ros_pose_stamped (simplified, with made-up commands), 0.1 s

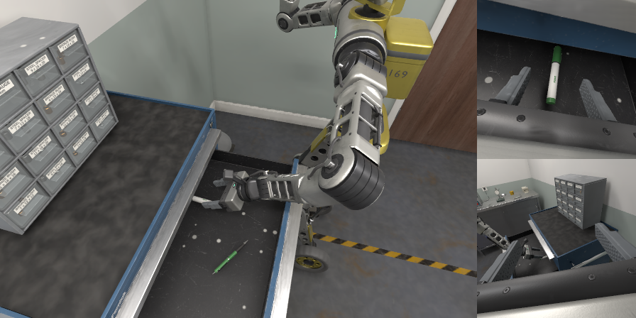R 353 -101 557, 41 90 -16, 91 -40 10, 110. L 379 392 70, 83 -7 -56, -8 -100 0, 75. Camera 165 859 793, 18 -64 -74, -96 -27 0
right_pose: {position: {x: 0.3535, y: -0.1009, z: 0.5569}, orientation: {x: -0.618, y: -0.446, z: -0.562, w: 0.321}}
right_gripper: {position: 0.1100}
left_pose: {position: {x: 0.3787, y: 0.3919, z: 0.0702}, orientation: {x: 0.882, y: -0.034, z: 0.469, w: 0.021}}
left_gripper: {position: 0.0745}

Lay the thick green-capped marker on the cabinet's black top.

right_pose: {position: {x: 0.3535, y: -0.1010, z: 0.5570}, orientation: {x: -0.618, y: -0.446, z: -0.563, w: 0.321}}
left_pose: {position: {x: 0.3785, y: 0.3920, z: 0.0704}, orientation: {x: 0.882, y: -0.035, z: 0.469, w: 0.019}}
